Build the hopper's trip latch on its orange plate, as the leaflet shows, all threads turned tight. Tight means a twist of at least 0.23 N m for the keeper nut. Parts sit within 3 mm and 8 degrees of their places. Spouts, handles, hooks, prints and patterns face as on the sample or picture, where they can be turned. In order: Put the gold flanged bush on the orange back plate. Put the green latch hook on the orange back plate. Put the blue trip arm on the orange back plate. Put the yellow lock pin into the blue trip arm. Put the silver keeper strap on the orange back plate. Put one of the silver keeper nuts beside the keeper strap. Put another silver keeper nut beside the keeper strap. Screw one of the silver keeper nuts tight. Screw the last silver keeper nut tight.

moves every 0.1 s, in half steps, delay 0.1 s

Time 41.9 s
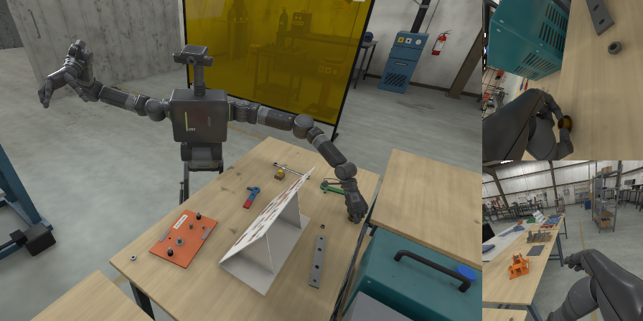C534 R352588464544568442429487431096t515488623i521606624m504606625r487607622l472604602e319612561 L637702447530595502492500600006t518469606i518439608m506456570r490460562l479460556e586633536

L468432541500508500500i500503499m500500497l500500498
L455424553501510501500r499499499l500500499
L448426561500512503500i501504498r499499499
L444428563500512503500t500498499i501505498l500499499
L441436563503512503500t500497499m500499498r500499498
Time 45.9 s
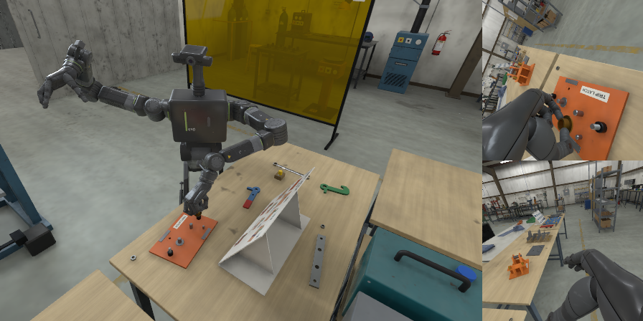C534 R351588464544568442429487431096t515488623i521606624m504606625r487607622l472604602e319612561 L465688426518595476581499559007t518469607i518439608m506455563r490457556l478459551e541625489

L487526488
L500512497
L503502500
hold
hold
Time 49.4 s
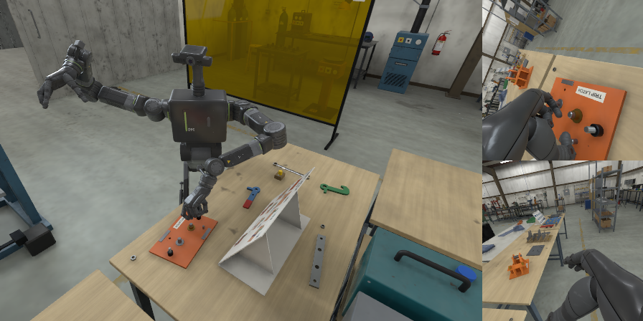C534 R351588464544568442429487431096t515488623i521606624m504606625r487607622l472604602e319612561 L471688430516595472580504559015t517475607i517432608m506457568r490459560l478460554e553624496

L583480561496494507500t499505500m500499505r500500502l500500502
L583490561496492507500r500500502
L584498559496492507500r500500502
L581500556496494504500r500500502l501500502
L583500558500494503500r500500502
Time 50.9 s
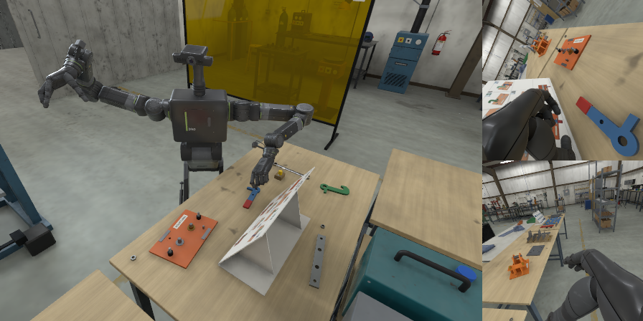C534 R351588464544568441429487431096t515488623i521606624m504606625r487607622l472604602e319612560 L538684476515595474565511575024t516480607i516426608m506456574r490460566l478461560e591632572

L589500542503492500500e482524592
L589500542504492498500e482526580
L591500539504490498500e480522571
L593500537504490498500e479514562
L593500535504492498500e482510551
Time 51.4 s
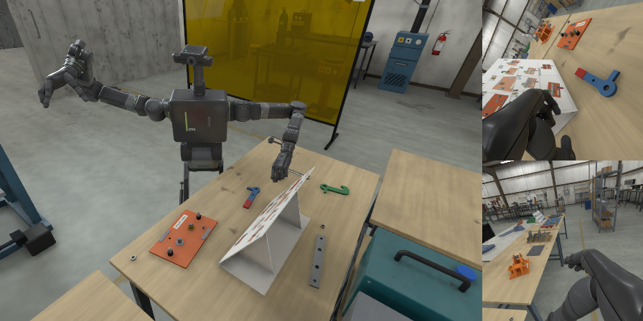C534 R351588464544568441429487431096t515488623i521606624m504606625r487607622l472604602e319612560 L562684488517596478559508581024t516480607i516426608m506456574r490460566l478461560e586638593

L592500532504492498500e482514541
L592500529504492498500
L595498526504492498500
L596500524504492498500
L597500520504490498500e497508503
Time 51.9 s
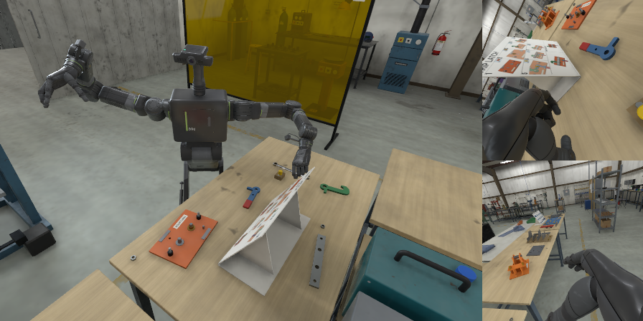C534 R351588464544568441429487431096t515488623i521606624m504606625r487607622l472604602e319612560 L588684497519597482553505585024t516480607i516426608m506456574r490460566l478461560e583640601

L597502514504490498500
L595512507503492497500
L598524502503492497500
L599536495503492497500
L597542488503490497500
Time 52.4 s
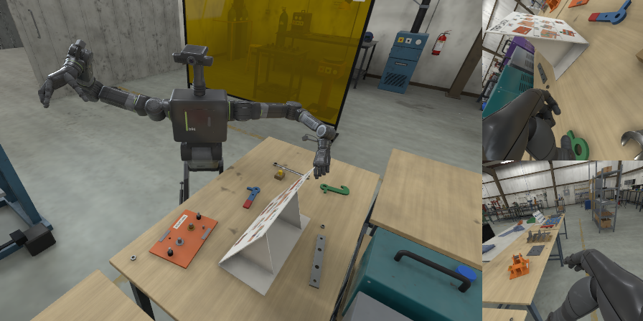C534 R351588464544568441429487431096t515488623i521606624m504606625r487607622l472604602e319612560 L614688501521597486546503589024t516480607i516426608m506456574r490460566l478461560e586639595

L589536478503490497500
L575524473503492497500
L551512479
L528502487501498499500
L508498494
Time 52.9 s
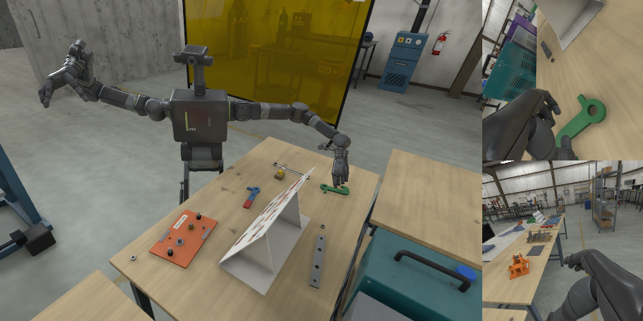C534 R352588464544568441429487431096t515488623i521606624m504606625r487607622l472604602e319612560 L634695496523597489540500592024t516480607i516426608m506456574r490460566l478461560e590636582

L500498497
hold
hold
hold
hold
L498500496
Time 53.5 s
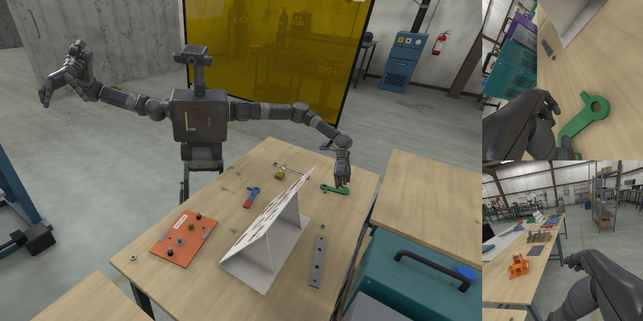C534 R352588464544568441429487431096t515488623i521606624m504606625r487607622l472604602e319612560 L635695496523597490540500592024t516480607i516426608m506456574r490460566l478461560e590636581

L497500495
hold
L497498497
hold
hold
L499502499
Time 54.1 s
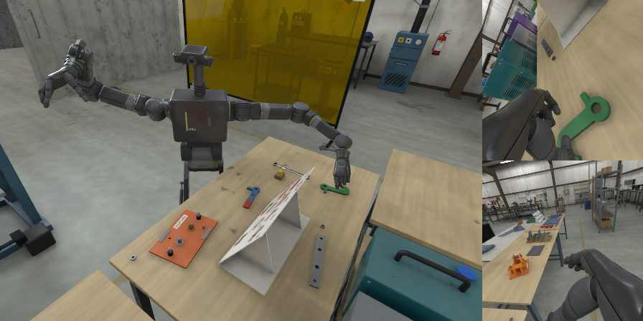C534 R352588464544568441429487431096t515488623i521606624m504606625r487607622l472604602e319612560 L634695495524597490540500592024t516480607i516426608m506456574r490460566l478461560e590636581

L499508499500498500500
L499522499
L499532499
L499538499
L500536497t501497500i501503500
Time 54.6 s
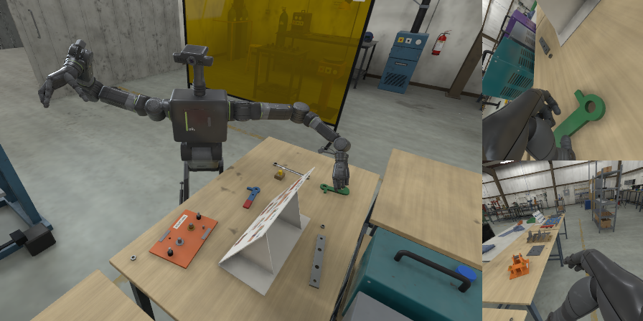C534 R352588464544568441429487431096t515488623i521606624m504606625r487607622l472604602e319612560 L634702495523597490539500592024t516480607i516426608m506456574r490460566l478461560e590636580

L500524497t501495500i501505500
L499512499t501495500i501505500
Li500505500
L499504501501500499500t500498500i500505500
L500502500t500500499i500505501
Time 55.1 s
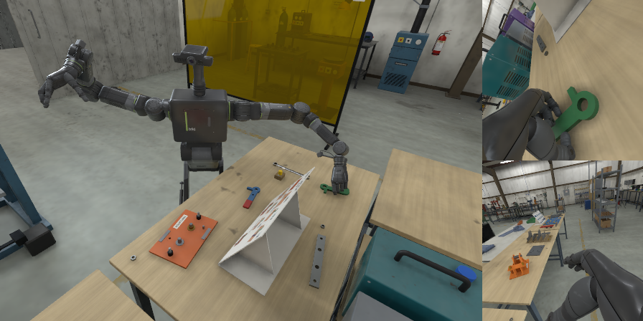C534 R351588464544568441429487431096t515488623i521606624m504606625r487607622l472604602e319612560 L634705495524597489539500592015t517475607i517433607m506456574r490460566l478461560e590636579

Lt500504500i501504501
Lt500499499i500502499
Lt501491497i502507496m500500498r500499498l501499498
Lt501484494i502513493m500500497r500500497
L500502500t502484494i503514493m500500497l501499497
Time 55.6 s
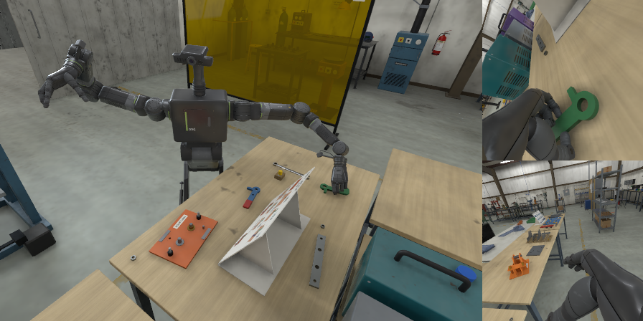C534 R352588464544568441429487431096t515488623i521606624m504606625r487607622l472604602e319612560 L634705495524597490539500592014t517474606i518435607m506456572r490460564l479461558e590636579

Lt502483494i503516493m500500497r500500497
Lm500500497r500500497l501500498
L499502499m500500497r500500497l500500498
L499500499t501484493m500500497r500500497l500500498
L499494499
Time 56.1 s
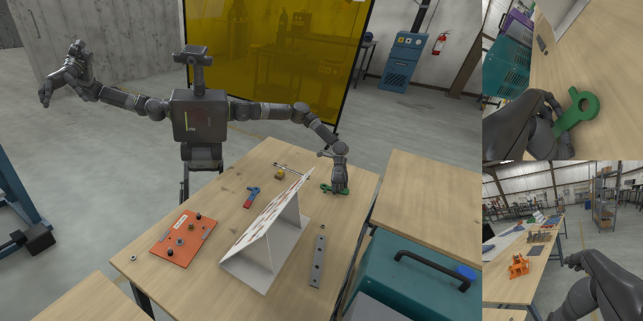C534 R351588464544568441429487431096t515488623i521606624m504606625r487607622l472604602e319612560 L634705495524596490539500592013t518473607i520435607m506456568r490460560l479460555e590636579

L490478499m500500497r500499497l500499498e495508517
L476458497t500488495i500513494m500500497l500499498e494512527
L453436496t500487494i500513493l500499498
L433424497t501486493i501515492m500499498r499499498l500499498
L422418494t501484492i503516491
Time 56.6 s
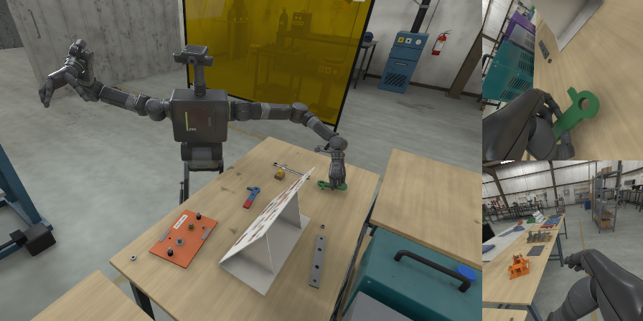C534 R352588464544568441429487431096t515488623i521606624m504606625r487607622l472604602e319612560 L625694495524596490539500592013t518473607i517435608m506456564r490459557l478459552e588638588

L419422492m500499499
L413426489r500498499
L412432488e495502514
L411442485e497504506
L410452484e501502496
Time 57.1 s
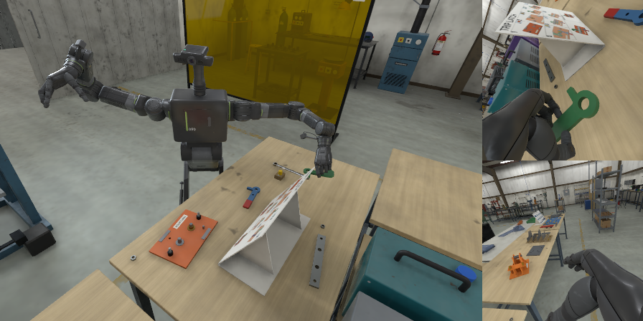C534 R352588464544568441429487431096t515488623i521606624m504606625r487607622l472604602e319612560 L602676493525596490539500592013t518473607i517435608m506455563r490457556l478458551e586638593

L407462481
L407470478
L409474475
L411478474
L408480471
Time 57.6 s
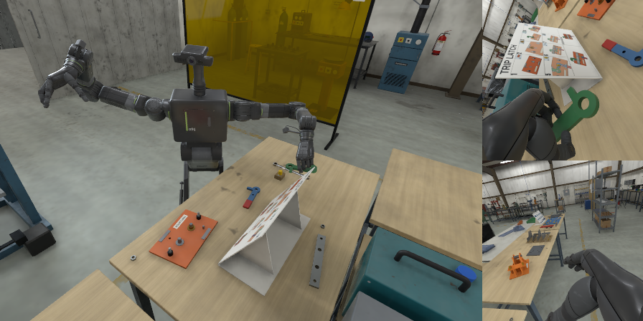C534 R352588464544568441429487431096t515488623i521606624m504606625r487607622l472604602e319612560 L578668487525596490539500592013t518473607i517435608m506455563r490457556l478458551e588636588

L411482471
L410484468
L412488464
L413492462
L413494460
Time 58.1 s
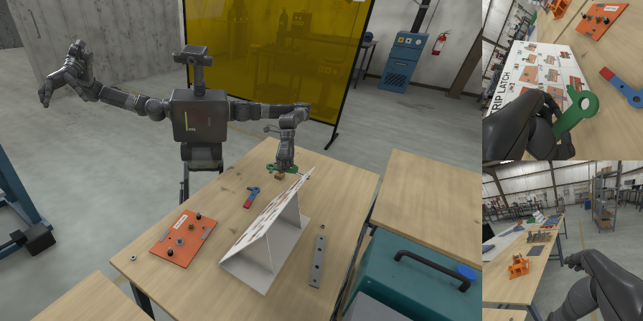C534 R351588464544568441429487431096t515488623i521606624m504606625r487607622l472604602e319612560 L554665478525596490539500592013t518473607i517435608m506455563r490457556l478458551e591631571

L415496457t499484492
Re500500500 L415500457e492472404
L415502454e485470400
L419502452499498501500e477474399
L421508451e469480400
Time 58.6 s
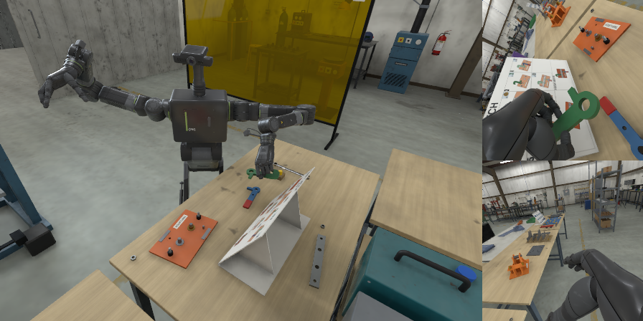C534 R351588464544568442429487431096t515488623i521606624m504606625r487607622l472604602e319612560 L531666466524596490538500592013t517473607i517435608m506455563r490457556l478458551e589624544

L422510449e463480400
L423514448
L425514446
L428516446
L427516443
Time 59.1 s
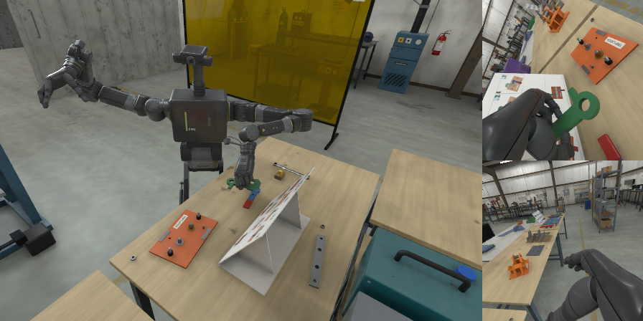C534 R351588464544568442429487431096t515488623i521606624m504606625r487607622l472604602e319612560 L510670452524597490538500592013t517473607i517435608m506455563r490457556l478458551e577621519

L430520443
L432520441e434502430
L433522440e431502436
L436522440
L439528440
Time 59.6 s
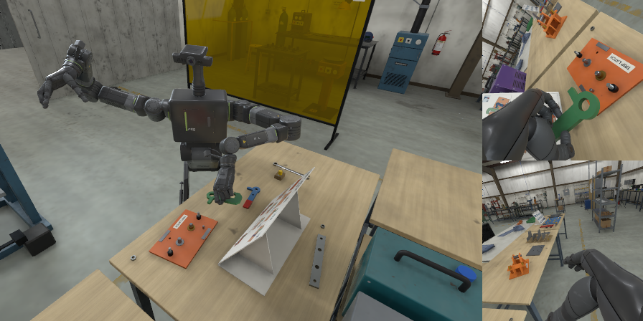C534 R351588464544568441429487431096t515488623i521606624m504606625r487607622l472604602e319612560 L491677435524597490538500592013t517473607i517435608m506455563r490457556l478458551e559623500

L441532440
L446538441
L449544443
L464544460e442524472
L477536474
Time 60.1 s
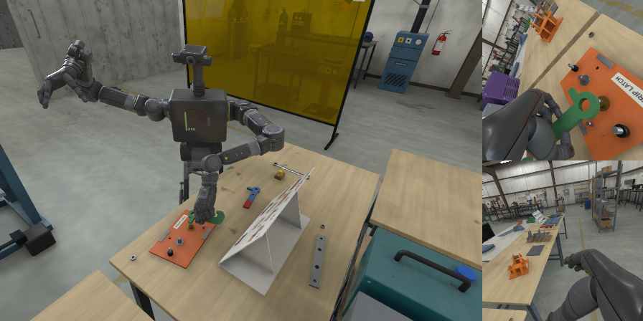C534 R351588463544568442429487431096t515488623i521606624m504606625r487607622l472604602e319612561 L476689420524597491538499592013t517473607i517435608m506455563r490457556l478458551e541630489

L492520488
L501510499
hold
hold
L501496501500498500500
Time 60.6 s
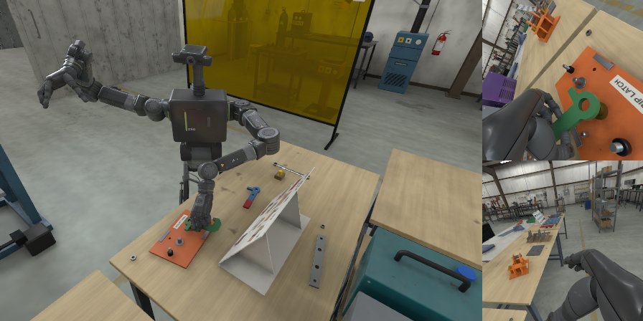C534 R351588464544568442429487431096t515488623i521606624m504606625r487607622l472604602e319612561 L475693418524597490538500592013t517473607i517435608m506455563r490457556l478458551e539632489

hold
hold
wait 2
L503494503
L505492507
hold
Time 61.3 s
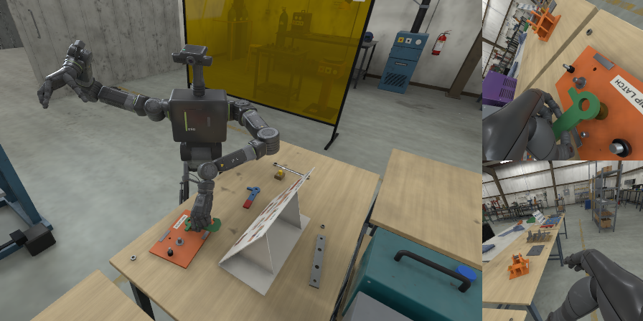C534 R351588463544568442429487431096t515488623i521606624m504606625r487607622l472604602e319612560 L475693418524597490537500593013t517473607i517435608m506455563r490457556l478458551e539632489

hold
hold
L501498501500504500500
L500500500500506500500
L501510501
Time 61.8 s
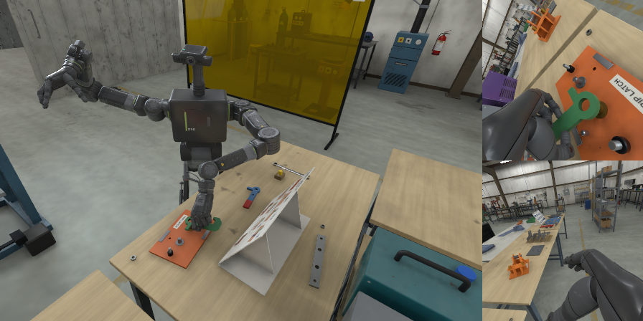C534 R351588463544568442429487431096t515488623i521606624m504606625r487607622l472604602e319612560 L475693419524596490539500592013t517473607i517435608m506455563r490457556l478458551e539632489

L501516501500502500500
L501516501
L501508501
hold
hold
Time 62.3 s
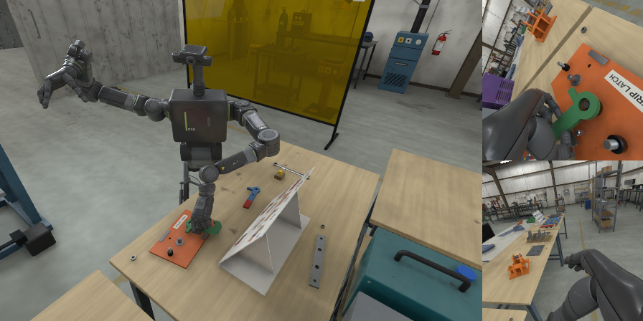C534 R351588463544568442429487431096t515488623i521606624m504606625r487607622l472604602e319612560 L475697418524596489540500592013t517473607i517435608m506455563r490457556l478458551e539635489

hold
L500494503
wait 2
L500496503t499484491
L500502503
L500510503
L501516501
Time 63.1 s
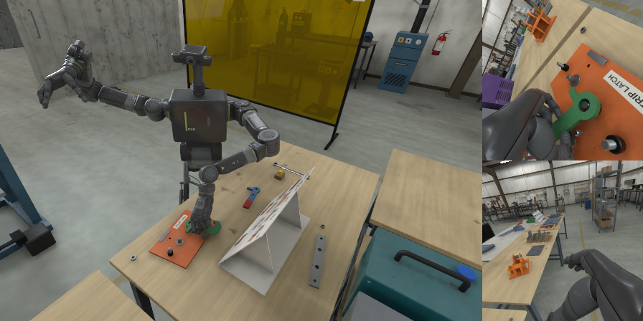C534 R351588464544568442429487431096t515488623i521606624m504606625r487607622l472604602e319612560 L475698419524596489540500592013t516473607i517435608m506455563r490457556l478458551e539635489

L501518501
L501514501
L501506501
hold
hold
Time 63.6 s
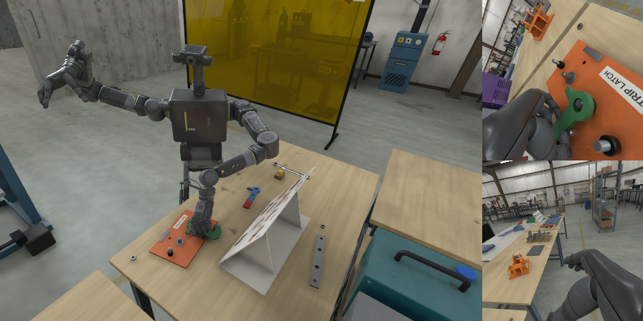C534 R351588464544568442429487431096t515488623i521606624m504606625r487607622l472604602e319612560 L475701419524597489540500592013t515473607i517434608m506455563r490457556l478458551e539637489

hold
L501496501
L501488501
L501480501e497484497
L501472501
L501472501
